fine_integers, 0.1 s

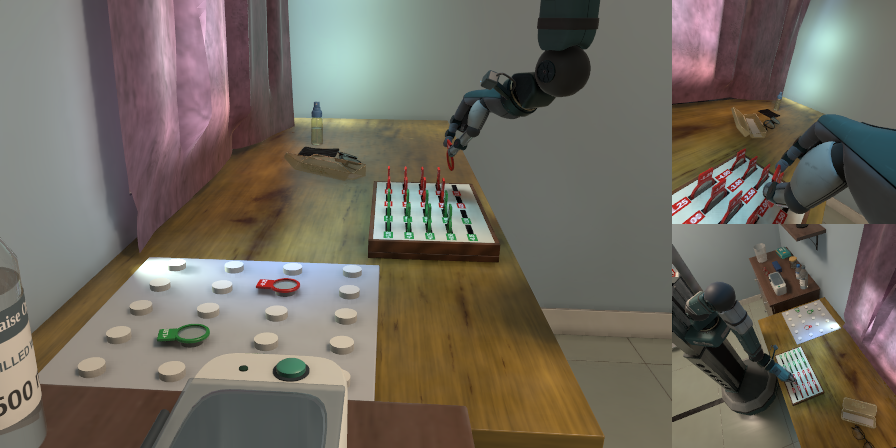R 541 -164 127, 50 13 -85, 64 -72 27, 8, tips 16 29 124, 16 61 125, 7 44 63. Base. Camera 85 833 354, 54 -77 -33, -82 -58 0
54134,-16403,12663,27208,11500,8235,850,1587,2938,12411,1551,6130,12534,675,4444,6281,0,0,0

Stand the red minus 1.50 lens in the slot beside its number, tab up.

55327,-22011,10941,28463,8314,9875,0,1702,4012,12120,1743,5108,12225,672,4455,6286,-2,0,-1
